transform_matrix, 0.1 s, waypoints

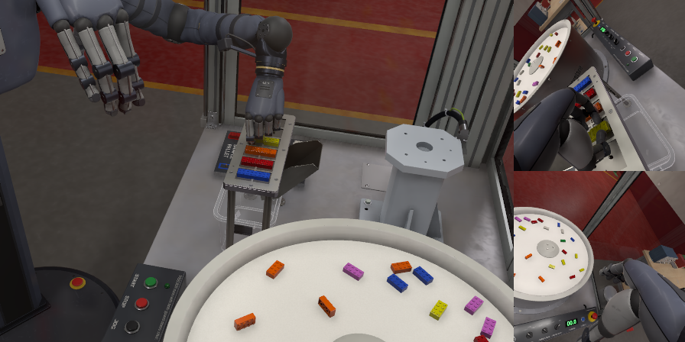R 612 -10 1379, 0 0 -100, 100 0 0, 96, tips 15 -12 123, 21 106 124, 4 106 125, -13 107 122, -28 104 102. L 407 440 977, 0 4 -100, -60 80 3, 4, tips 18 -33 108, 19 -59 109, 6 -45 62, -10 -43 56, -22 -41 51. Base. Camera 1146 -297 1721, -55 56 -62, 68 73 6
right matrix: 0.000 1.000 -0.002 0.612 1.000 0.000 -0.001 -0.010 -0.001 -0.002 -1.000 1.379; gripper: 0.096; thumb: 0.015 -0.012 0.123; index: 0.021 0.106 0.124; middle: 0.004 0.106 0.125; ring: -0.013 0.107 0.122; little: -0.028 0.104 0.102
left matrix: -0.798 -0.603 0.000 0.407 -0.602 0.798 0.038 0.440 -0.023 0.030 -0.999 0.977; gripper: 0.004; thumb: 0.018 -0.033 0.108; index: 0.019 -0.059 0.109; middle: 0.006 -0.045 0.062; ring: -0.010 -0.043 0.056; little: -0.022 -0.041 0.051
base: 0.000 0.000 0.000

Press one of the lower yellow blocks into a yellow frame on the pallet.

right matrix: 0.000 1.000 0.000 0.610 1.000 0.000 0.000 -0.011 0.000 0.000 -1.000 1.380
left matrix: -0.798 -0.602 -0.018 0.407 -0.602 0.798 0.029 0.439 -0.003 0.034 -0.999 0.981; gripper: 0.000; thumb: 0.020 -0.054 0.092; index: 0.022 -0.040 0.094; middle: 0.007 -0.044 0.063; little: -0.021 -0.041 0.052
base: 0.000 0.000 0.001
